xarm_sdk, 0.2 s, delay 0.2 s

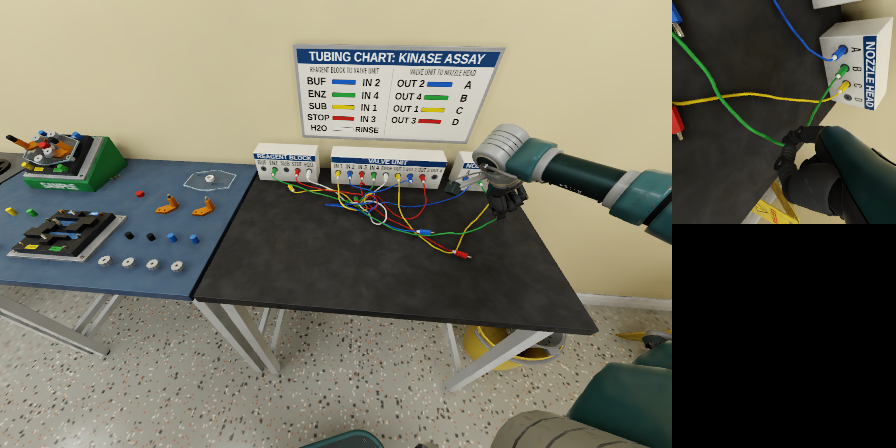R 428 -537 110, -61 -41 -67, 78 -43 -45, 0, tips 33 78 94, 29 110 121, 5 40 64, -10 37 59, -22 37 54. Base. Head -14 46. Camera 131 -26 537, 67 -17 -72, -24 -97 0
arm.set_servo_cartesian([428.5, -536.8, 110.3, -146.4, 35.9, 82.5])
arm.set_gripper_position(0)
arm.move_thumb(33.0, 78.5, 94.0)
arm.move_index(28.6, 110.3, 121.4)
arm.move_middle(5.5, 40.1, 64.3)
arm.move_ring(-10.3, 37.3, 58.7)
arm.move_little(-22.3, 37.2, 54.3)
base.move(0.0, 0.0, 0.0)
head.move(-14.0, 46.0)

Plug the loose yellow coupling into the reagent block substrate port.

arm.set_servo_cartesian([422.5, -528.0, 113.2, -145.8, 35.3, 82.4])
arm.move_thumb(33.0, 78.7, 94.5)
arm.move_index(28.9, 108.4, 122.0)
arm.move_ring(-10.4, 37.6, 59.3)
arm.move_little(-22.0, 37.3, 54.1)
base.move(0.2, -0.1, 0.0)
head.move(-14.2, 46.0)
